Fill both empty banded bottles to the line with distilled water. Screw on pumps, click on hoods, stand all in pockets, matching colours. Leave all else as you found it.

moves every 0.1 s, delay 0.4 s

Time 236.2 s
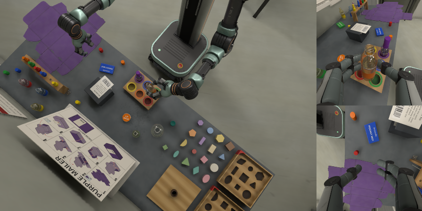C581 R407780371500600500455500411034t500474646i512525646m488525646e454736434 L494785319425563518534514593031t500524644i512476646m488476646e583759373

B541461501
B545457501
B548454500
B549453500
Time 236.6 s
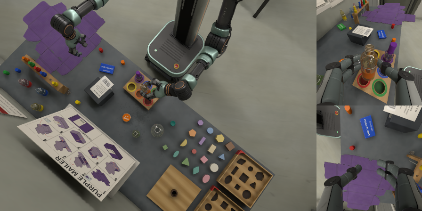C581 R397780370499600500455500411034t500474646i512525646m488525646e446736433 L484785317425563518534514593031t500524644i512476646m488476646e574759372

B550451500
B550452501
B548453501
B544457501
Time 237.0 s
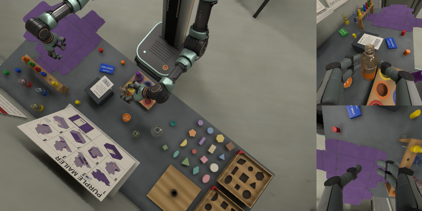C581 R367780365500600500455500411034t500474646i512525646m488525646e415736429 L454785313425563518534514593031t500524644i512476646m488476646e543759368

B538463500
B532469500
B525476500
B517483500
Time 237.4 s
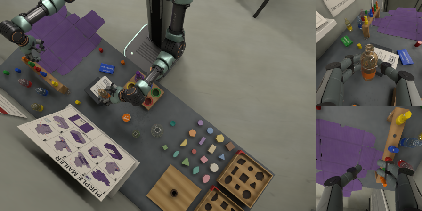C581 R340781361500600500456500410034t500474646i512525646m488525646e387736425 L426785309425564518534514593031t500524644i512476646m488476646e516759364

B509491500
hold
hold
hold
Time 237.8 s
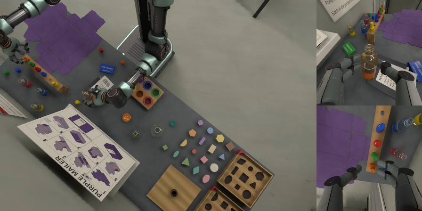C581 R324780360500600500456500410034t500474646i512525646m488525646e372736423 L411785307425564518534514593031t500524644i512476646m488476646e501759362

hold
hold
hold
hold
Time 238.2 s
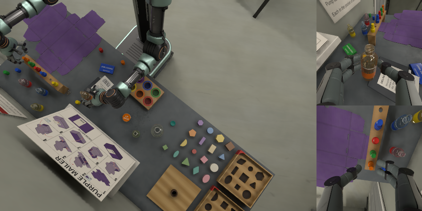C581 R324780360500600500456500410034t500474646i512525646m488525646e371736423 L411785307425563518534514593031t500524644i512476646m488476646e500759362

hold
hold
hold
hold
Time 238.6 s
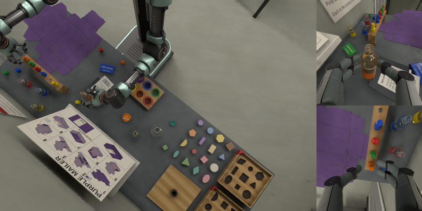C581 R324780359500600500456500410034t500474646i512525646m488525646e371736422 L411785307425563518534514593031t500524644i512476646m488476646e499759362

hold
hold
R497501503
R493503506
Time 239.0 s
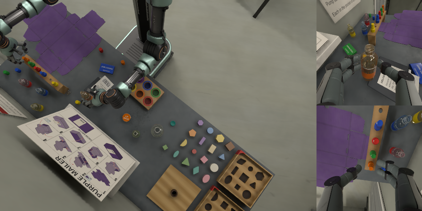C581 R324780359500600500456500410034t500474646i512525646m488525646e371736422 L411785307425563518534514593031t500524644i512476646m488476646e500759362

R488509510
R485514512
R488515510
R493510506 Lt500472488m500525490
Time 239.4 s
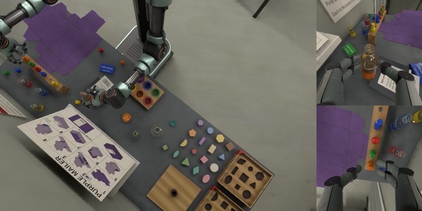C581 R323781360500600500456500410034t500474646i512525646m488525646e370736423 L411785307425563518534514593031t500524644i512476646m488476646e500759362

R498505503
R500501502
hold
hold
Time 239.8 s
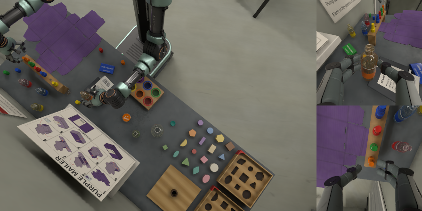C581 R318787363500600500456500410034t500474646i512525646m488525646e368736425 L411785307425563518534514593031t500524644i512476646m488476646e500759362

hold
hold
hold
hold
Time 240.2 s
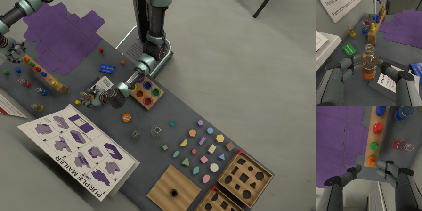C581 R317787363500600500456500410034t500474646i512525646m488525646e368736425 L411785307425563518534514593031t500524644i512476646m488476646e500759362

hold
hold
hold
hold
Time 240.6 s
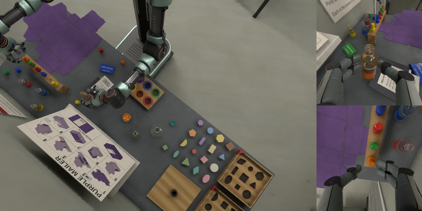C581 R317787363500600500456500410034t500474646i512525646m488525646e368736425 L411785307425563518534514593031t500524644i512476646m488476646e500759362

hold
hold
hold
R501505501
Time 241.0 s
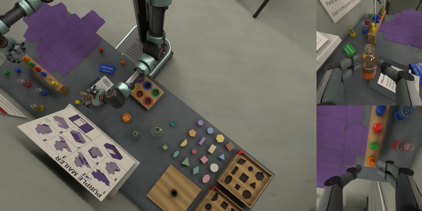C581 R317787363500600500456500410034t500474646i512525646m488525646e368736425 L411785307425563518534514593031t500524644i512476646m488476646e500759362

R500512500500501500500
R500521499
R500526499t500504500i500497500m500496500
R501524501t500505500i500496500m500495500
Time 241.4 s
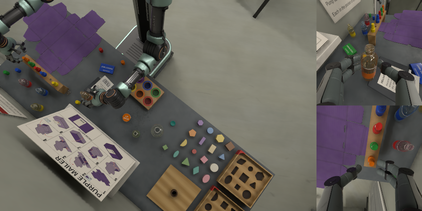C581 R317788363500600500456500410034t500474646i512525646m488525646e368736425 L411785307425563518534514593031t500524644i512476646m488476646e500759362

R501515502t500505500
R501507502t500505500i500496500m500495500
Rt500505500i500496500m500495500
Rt500505500i500496500m500495500
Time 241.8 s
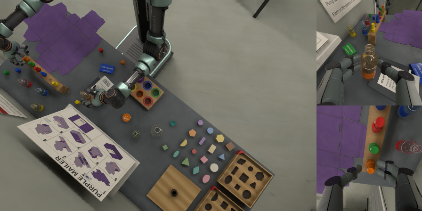C581 R317797362500600500455501411029t500477646i512523646m488522646e367735425 L411785307425563518534514593031t500524644i512476646m488476646e500759362

Rt500505500i500496500m500495500
Rt500500499i500496501m500500499
Ri500496501m500501500
Rt500508497i500497499m500494498
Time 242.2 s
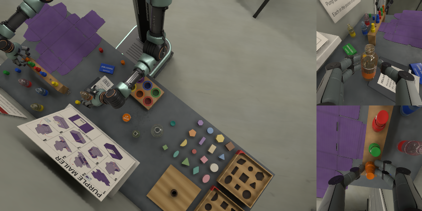C581 R317800362500600500455500411020t500482646i512520646m488518647e367735425 L411785307425563518534514593031t500524644i512476646m488476646e500759362

Rt500520492i500489495m500485495
Rt500524489i500485493m500481493
Rt500522490
hold
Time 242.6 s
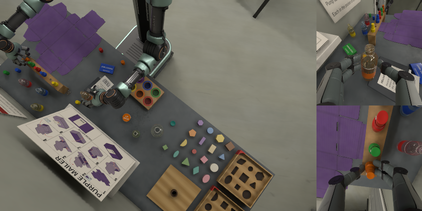C581 R317800362500600500455500411017t500483645i512516647m488517647e367735425 L411785307425563518534514593031t500524644i512476646m488476646e500759362

Rt500520490m500481492
R501495502i500485493 L496498504
R501489502 L491497508499499501500
R500479501 L479493515497499502500
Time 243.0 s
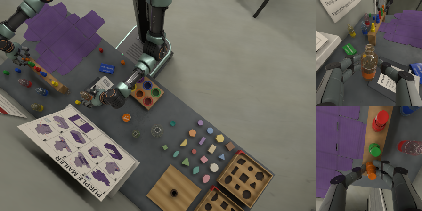C581 R317800362500600500455500411013t500486645i512516646m488516647e367735425 L411785307425563518534514593031t500524644i512476646m488476646e500759362

R500469502 L469490521496498503500
R500460502 L458486525496497503500
R501455502 L453485526495496504500
R500454499499497500500 L449482520495495504500
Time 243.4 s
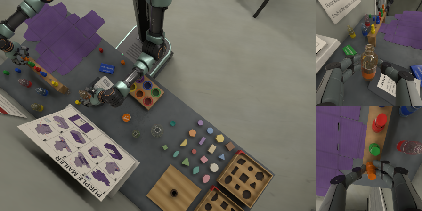C581 R317796362500600500455500411013t500486645i512516646m488516647e368735425 L407784309424563516533516593031t500524644i512476646m488476646e497760364

R500459497498493501500t500522489i500483493m500479491 L449482509495495504500
R500466493498487503500t500520491i500485494m500481492 L452480495496495505500t500470487i500524491m500524491
R501476490497483503500 L461482482497495505500
R504480487497481503500 L473484478498496504500
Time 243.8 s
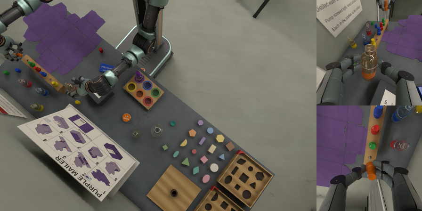C581 R317779362500600500456500410013t500486645i512516646m488516647e367734424 L388779318420560508527523593031t500524644i512476646m488476646e482762375

R508482486496481502500 L485489483
R513482484496481501500 L494493491499499502500
R517483484495481500500 L500496497499499501500
R520483483495481499500
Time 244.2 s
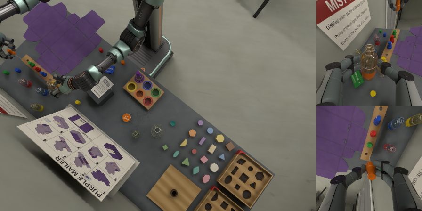C581 R317768358497600495476494403013t500486645i512516646m488516646e367731422 L370772313416555500519529594031t500524644i512476646m488476646e469756373

R520484483494481499500
R520484482494481499500
R520485482495481499500
R520485483495481500500
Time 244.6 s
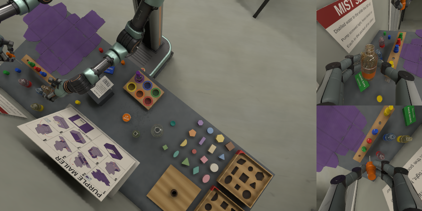C581 R323761351499599488504488401013t500486645i512516646m488516646e369729419 L369770310416554499518530594031t500524644i512476646m488476646e468755371

R521484483494481500500
R521484484494481500500
R521484484494481500500
R520485485494481500500
